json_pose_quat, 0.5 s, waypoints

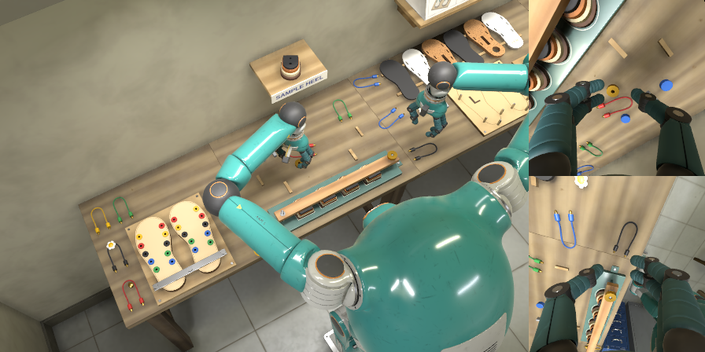R 377 -298 145, 0 -1 -100, -94 -33 0, 38, tips 0 -28 146, 12 27 147, -12 27 147. L 493 81 89, -1 0 -100, 75 66 0, 37, tips 0 29 145, 12 -25 146, -12 -25 146. Base. Camera -198 455 1475, 44 -17 -88, -46 -88 -6
{"right": {"position": [0.377, -0.298, 0.145], "rotation": [0.003, 0.817, -0.577, 0.001], "gripper": 0.038, "thumb": [0.000, -0.028, 0.146], "index": [0.012, 0.027, 0.147], "middle": [-0.012, 0.027, 0.147]}, "left": {"position": [0.493, 0.081, 0.089], "rotation": [0.005, -0.411, -0.912, 0.000], "gripper": 0.037, "thumb": [0.000, 0.029, 0.145], "index": [0.012, -0.025, 0.146], "middle": [-0.012, -0.025, 0.146]}, "base": [0.000, 0.000, 0.000]}

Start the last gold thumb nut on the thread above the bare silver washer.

{"right": {"position": [0.377, -0.297, 0.144]}, "left": {"position": [0.509, 0.052, 0.067], "rotation": [0.001, -0.384, -0.923, 0.000], "thumb": [0.000, 0.028, 0.145], "index": [0.012, -0.027, 0.146], "middle": [-0.012, -0.026, 0.146]}}
